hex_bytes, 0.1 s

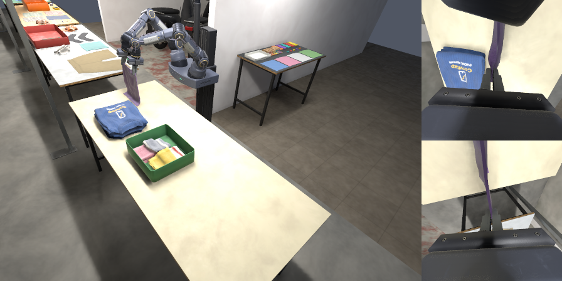R -660 786 1847, -34 93 11, -77 -21 -61, 3. L -524 785 1674, -16 98 -13, 77 21 61, 4. Base. Camera 1045, 5 64 76, 100 -8 0

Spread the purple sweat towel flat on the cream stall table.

81279582E7FA8107FEF9D80187382D800800800FFF800800800
